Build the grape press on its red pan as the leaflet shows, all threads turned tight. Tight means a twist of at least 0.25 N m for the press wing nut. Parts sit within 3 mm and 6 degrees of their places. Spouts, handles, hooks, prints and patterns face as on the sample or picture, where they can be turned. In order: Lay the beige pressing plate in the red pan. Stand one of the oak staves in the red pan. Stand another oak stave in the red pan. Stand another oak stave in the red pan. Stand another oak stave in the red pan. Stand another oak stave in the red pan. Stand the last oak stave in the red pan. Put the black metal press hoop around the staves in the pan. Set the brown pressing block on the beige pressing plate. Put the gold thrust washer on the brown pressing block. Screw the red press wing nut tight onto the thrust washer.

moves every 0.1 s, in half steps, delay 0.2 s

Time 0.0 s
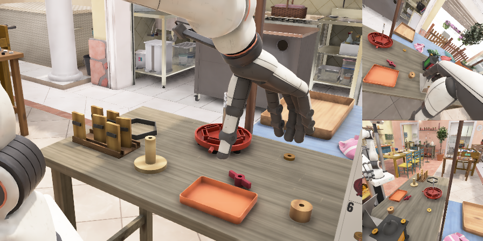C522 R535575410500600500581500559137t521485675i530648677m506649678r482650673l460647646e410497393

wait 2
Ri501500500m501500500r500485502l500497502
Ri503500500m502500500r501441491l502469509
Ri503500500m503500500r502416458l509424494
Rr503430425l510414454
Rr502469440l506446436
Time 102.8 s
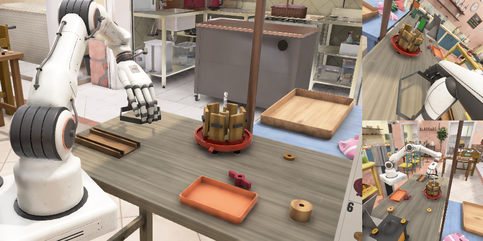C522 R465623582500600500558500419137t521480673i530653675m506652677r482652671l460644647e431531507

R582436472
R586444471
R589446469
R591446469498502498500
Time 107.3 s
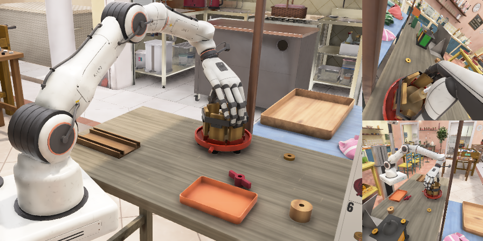C522 R541616557501600501555500416137t521478673i530653675m506652677r482651672l460644647e462532497

Rt500498498i500502498m500503498r500503498l500503498
Rt500495496i500506496m500507496r500506496l500506496
Rt500495496m500507495r500507495l500509494
Rt500498498l500508495
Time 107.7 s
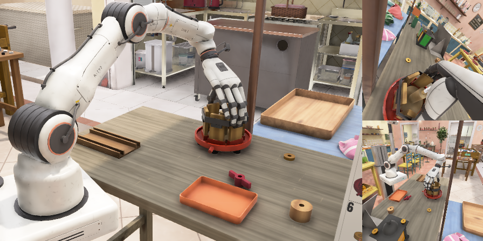C522 R541616557500600501555500416137t521476671i530655673m506654676r482654670l460647645e462532497

hold
Rt501501501r500501500l500502499
Rl500501499
hold
hold
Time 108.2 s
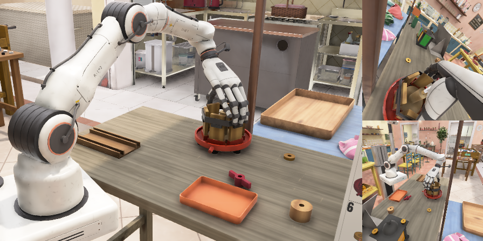C522 R541616557500600501555500416137t521473668i530660670m505661671r482661666l460657639e462532497

R499484496
R499468496
R499446494
R500432486
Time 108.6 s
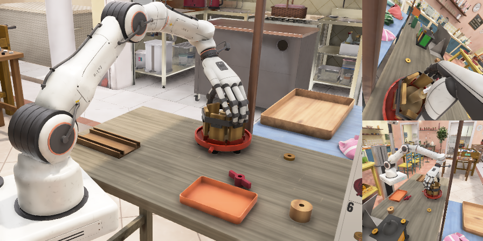C522 R541614557500600501555500416137t521473669i530660670m505661671r482661666l461655641e462532497

R501430458500502500500
R501446425500506500500
R501476401500508502500
R501500392500508502500
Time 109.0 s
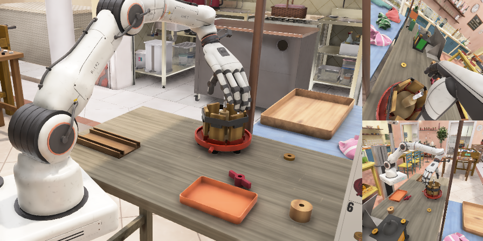C522 R541601551501600501554500416137t522473669i530660670m506661671r482661666l461655641e460527493

R507516392498508500500
R515520391498508500500
R523520396498508502500
R531520394498510502500
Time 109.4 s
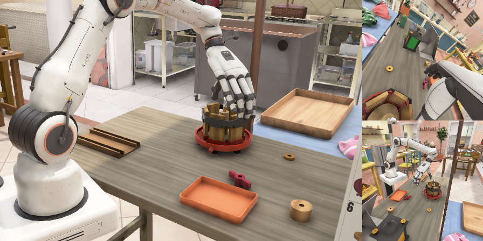C522 R542602529501600502549501413137t522473669i530660670m506661671r482661666l461655641e456514479

R537520397498510500500
R538522399498508500500
R542520400496508499500
R546520403496508499500
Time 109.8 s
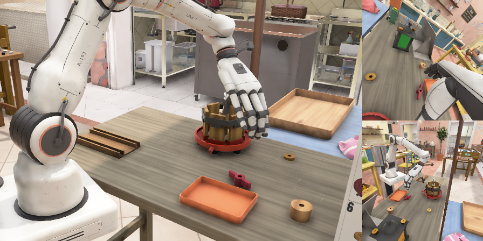C522 R549607507500600502544502410137t522473669i530660670m506661671r482661666l461655641e457510469

R549520405498508500500
R549520405498508500500
R550522403498510498500
R547522407498508498500
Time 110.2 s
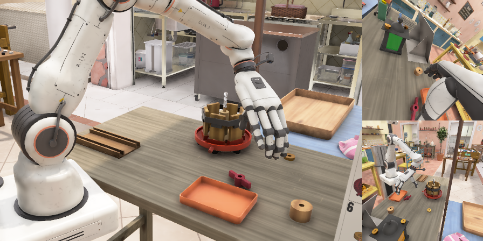C522 R559611486499600501538501408137t522473669i530660670m506661671r482661666l461655641e460509463

R549524405498508498500
R549526405498508498500
R546532413498508498500
R543538420498508498500
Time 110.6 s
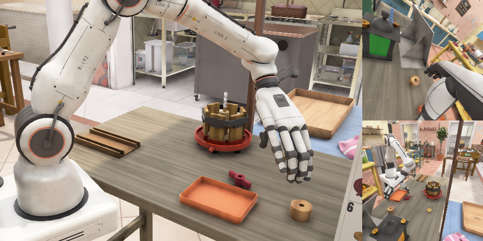C522 R569617465499600501533501406137t522473669i530660670m506661671r482661666l461655641e466511458

R534546435
R525550452496504497500
R512542476
R503530492
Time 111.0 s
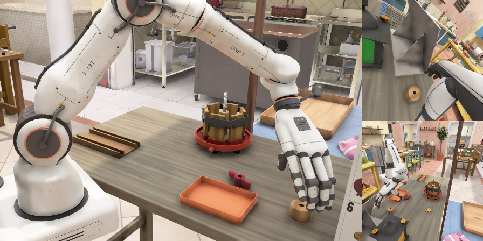C522 R578626450499600501529501404137t522473669i530660670m506661671r482661666l461655641e474515453

R498514500
R498504502500500500500
hold
hold
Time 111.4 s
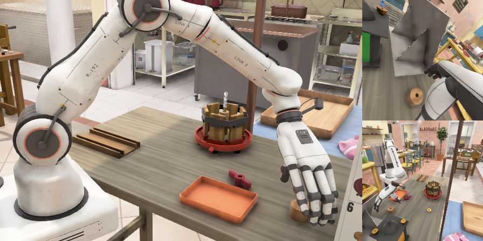C522 R579632447500600500528500404137t522473669i530660670m506661671r482661666l461655641e478517453

hold
hold
R498498502
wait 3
Ri500499500m500499500
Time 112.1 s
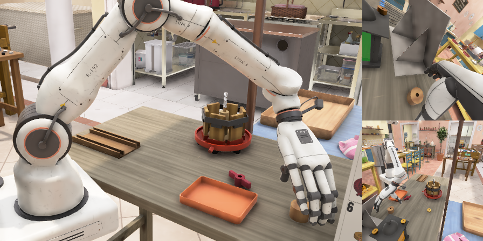C522 R579632448499600500528500404137t522473669i530660670m506661671r482661666l461655641e478518454

Rt500502502i501497503m501498501r500488503l500501499
Rt500507505i503491506m502494504r500444499l501472511
Rt500510505i503488506m503491505r502409469l506425502
Rt500511505i503492504m502491505r504416434l509406463
Rt500505502r504457433l507437437
Rt500502501l504477449
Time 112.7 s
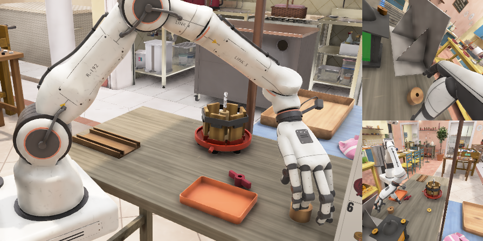C522 R579632448499600500528500404137t521481674i533650676m508653676r482581650l464597650e478518454

Rl501498479
Rr500500497l501500492
Rr500500498l500502495
Rt500505501i500491501m501494500l500501496
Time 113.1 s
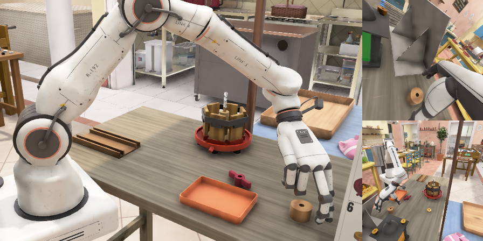C522 R579632448499600500528500404137t521484675i534649677m508649678r486557596l470554590e478518454

R498500502t500511501i500486501m501488500
R498502502t500511501i500486500m500487500l501500499
R498502502t500513500i500489500m500487500
R498502502t500512500i500488500m500488500
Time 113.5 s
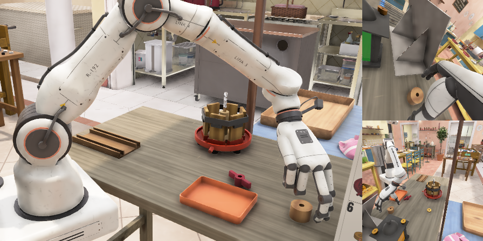C522 R579632448499600500528500404125t522493677i534637678m509641678r486557594l469555585e478518454

R498502502t500512500i500487500m500488500
R498502502t500513500i500488500m500488500
R498502502t500512500i500488500m500488500
Rt500511500i500495500m500488500
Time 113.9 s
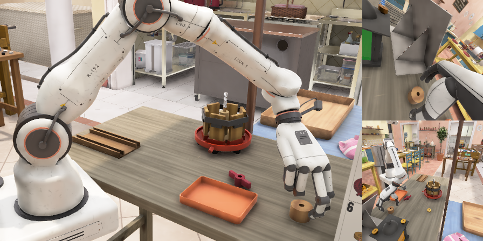C522 R579633448499600500528500404095t522507677i534621678m509625678r486557594l470555585e478518454

R498502502t500503500i500495500m500495500
Rt500503500m500496500
R498502502t500503500
R498510500t500502500
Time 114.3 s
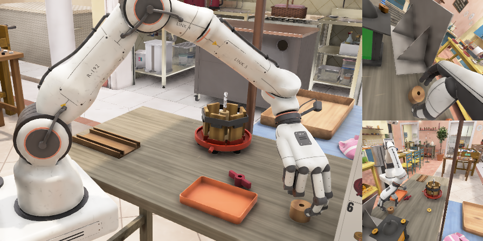C522 R578634449499600500528500404074t522518677i534613678m509613678r486557594l470555585e479518454

R498522500t500506500i500496500m500496500r500500497l500500498
R498528500t500501500i500499500m500499500r501500500l501500500
R498526500i500501500m500501500r500500501
R498516500500500498500i500502500l500500501
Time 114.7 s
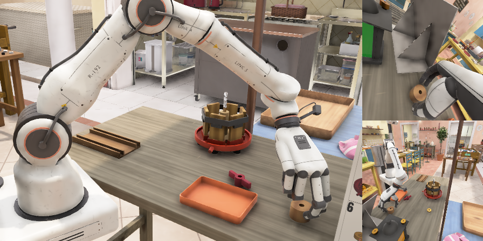C522 R578637449499600500528500404066t522523677i534609678m509609678r486557592l470556584e480519455

R498506500m500501500
hold
hold
Rt500505500i500495500m500495500
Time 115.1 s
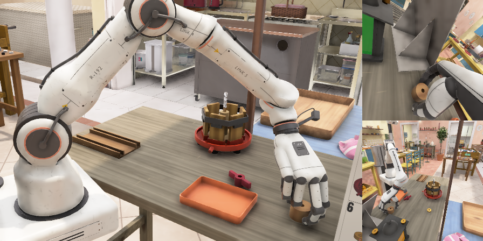C522 R578640449500600500528500404068t522522677i534611678m509611678r486557594l469555585e481521455

hold
Rt500505500i500495500m500495500
Rt500504500i500495500m500495500
Rt500504500i500495500m500495500
Rt500504500i500495500m500495500
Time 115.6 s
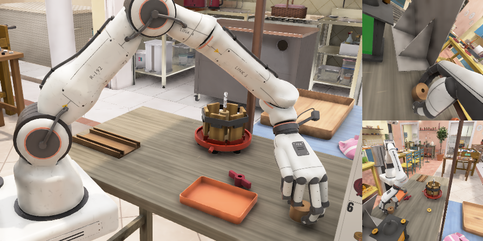C522 R578641449500600500528500404059t522526677i534606678m509606678r486557594l469555585e481521455

Rt499504500i500495500m500495500
Rt499504500i500495500m500495500
Rt500504500i500495500m500495500
Rt500503500i500499500m500499500
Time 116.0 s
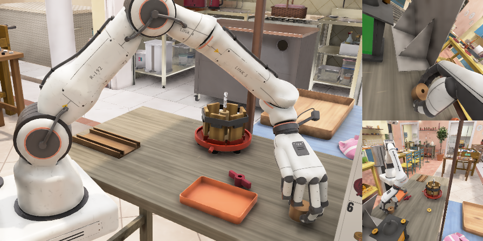C522 R578640449500600500528500404048t522531677i534600678m509600678r486557594l469555585e481521455

Rt501508498i499498499m500498499r500500497l501500498
Rt501513497i499496498m500496498r500500496l501501496
Rt501513497i499494498m500495498r500500496
Rt501512498i499493499m500493498r500500496l501501496
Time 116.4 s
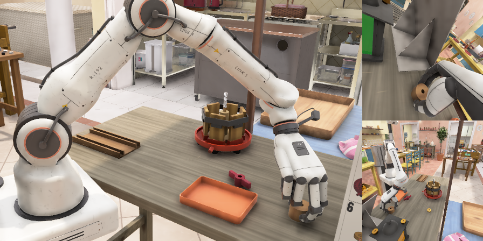C522 R578640449500600500528500404045t521532677i534599678m509599678r486557592l470556584e481521455

Rr500500496l501501496
Rr500501496
Rr500501496l500501497
R498490500r500501496l500501497
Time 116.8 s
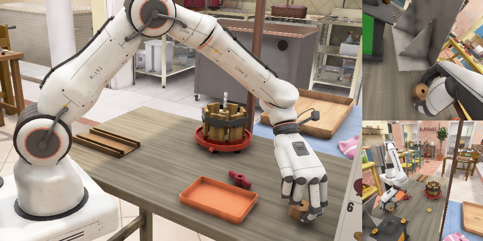C522 R578641449500600500528500404044t522533676i534598678m509598678r486557587l470557578e481521455

R498478500
R494464509500498500500r500501496l500501497
R489450528500496500500
R479444551500494500500
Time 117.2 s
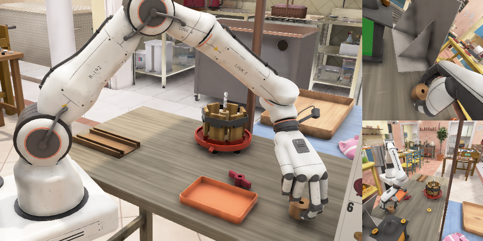C522 R578638449500600500528500404044t522532676i534598678m509598678r486558583l469558575e480520455

R471442570500492500500r499502499l500501499
R467444582500488500500
R466448587500486502500
R466452589500488502500
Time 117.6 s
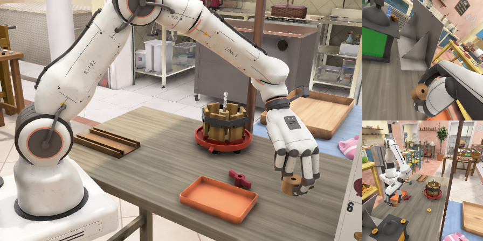C522 R574626462500600500533500406044t522532676i534598678m509598678r486560580l469560573e474515457

R466454589500488500500
R465452591502488500500
R466452589502486502500
R466452589502486502500
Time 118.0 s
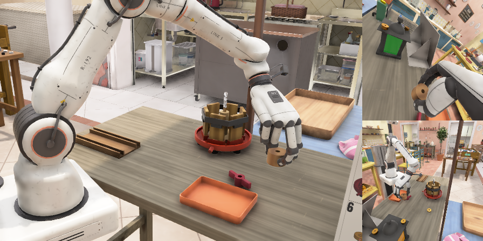C522 R567616481501600499542499409044t522532676i534598678m509598678r486560580l469560573e466512462

R466454589502488500500
R466454589502488500500
R466454589502488502500
R465454591502486502500
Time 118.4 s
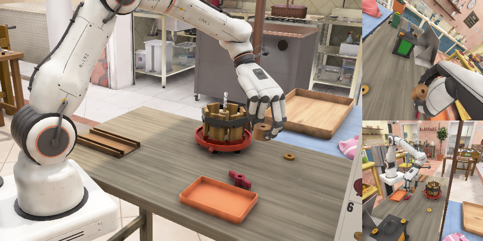C522 R560606501501600499550499414044t522532676i534598678m509598678r486560580l469560573e461511467

R466454589502486500500
R466454587502488500500
R466454587502488500500
R466456587502486500500
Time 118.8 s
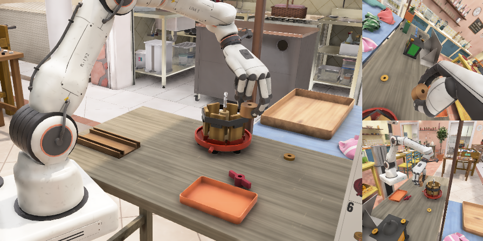C522 R553596521500600500558499419044t522532676i534598678m509598678r486560580l469560573e458512472

R466458587502486500500
R466460589502488500500
R466470585500488502500
R472486576500488502500
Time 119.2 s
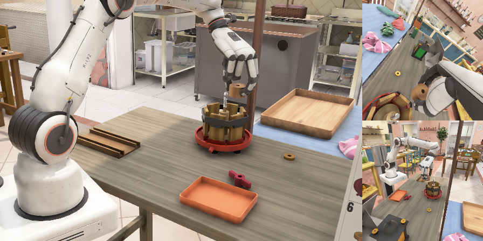C522 R546586541500600500566499425044t522532676i534598678m509598678r486560580l469560573e456515480

R477508561502490500500
R485522540
R493524517
R500518502502498500500
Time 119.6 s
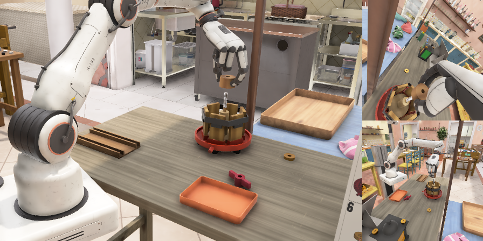C522 R540585557500600499571499430044t522532676i534598678m509598678r486560580l469560573e457521489

hold
hold
hold
hold
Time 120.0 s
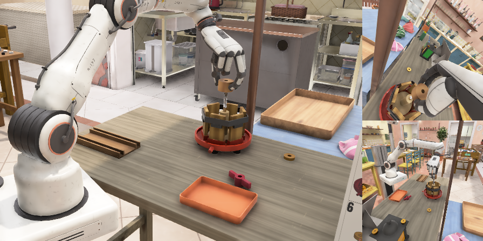C522 R540589558500600499572500431044t522532676i534598678m509598678r486560580l469560573e457522491

R498498498
hold
R499498496
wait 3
R501502494
R503506492502500498500
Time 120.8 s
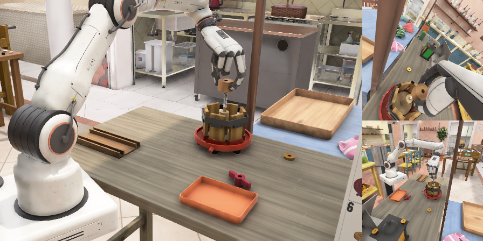C522 R540589558500600500572500431044t522532676i534598678m509598678r486560580l469560573e456522490

R503508494
R501506496
R499506496
R499506496
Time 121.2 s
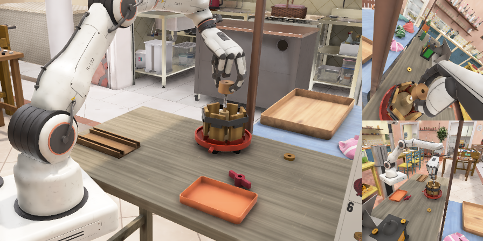C522 R540590557500600501572500431044t522532676i534598678m509598678r486560580l469560573e456521489

R500504498
R500504498
hold
R499500496
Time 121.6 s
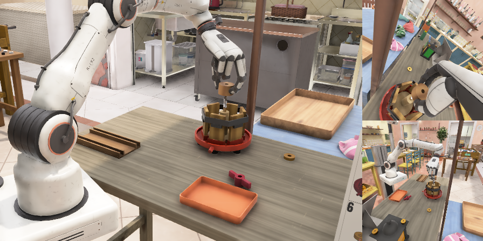C522 R540592557501600501572500431044t522532676i534598678m509598678r486560580l469560573e456521490

hold
hold
R500510498
R498524498
R499544496
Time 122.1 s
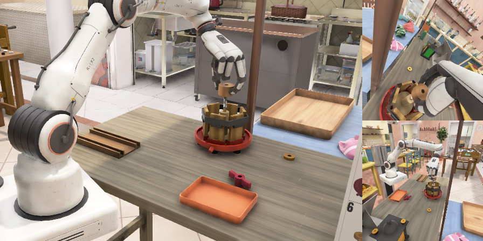C522 R540592557501600500572500431044t522532676i534598678m509598678r486560580l469560573e456521490

R499554496
R500552498
R500542498
R498526498
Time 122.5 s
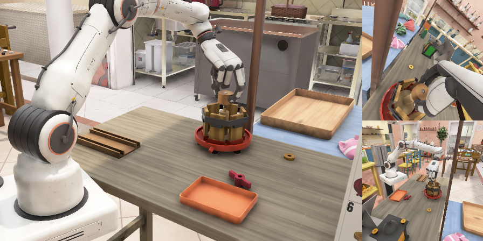C522 R540601557500600500572500431044t522532676i534598678m509598678r486560580l469560573e457522490

R499516496
hold
hold
hold
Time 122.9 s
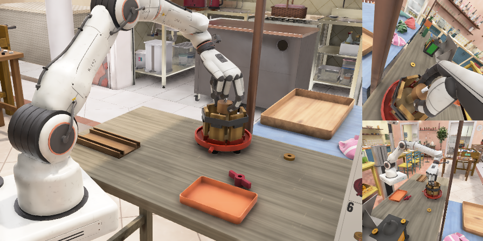C522 R540609557501600500572500431044t522532676i534598678m509598678r486560580l469560573e457523491

Rt500506499i500497499m500497499
Rt500501500i500500501m500499500
Rt500499500i500501500m500501500
Rt500499500i500502500m500502500
Rt500498500i500502500m500503500
Rt500497500i500503500m500503500
Rt500492500i500509500m500508500r500500504l501497503
